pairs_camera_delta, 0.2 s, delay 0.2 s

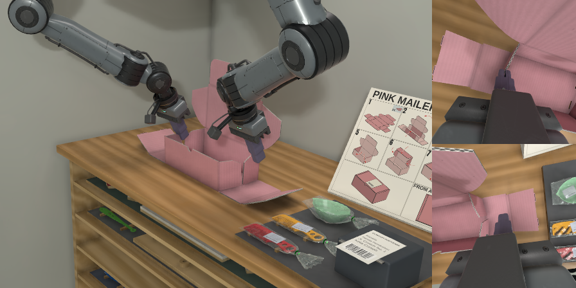R 106 30 1423, 30 77 57, 63 28 -72, 0. L -99 -30 1681, 29 73 62, 72 26 -64, 2. Base. Camera 603, 4 -94 -33

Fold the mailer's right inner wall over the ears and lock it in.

R: position x=+48 y=+0 z=-45 rotation rx=-7.3 ry=-4.2 rz=+10.6 | L: position x=-1 y=+6 z=+0 rotation rx=-0.6 ry=-0.1 rz=+0.7 grip=-2 | base forward=+0 left=+0 turn_left=+0.0
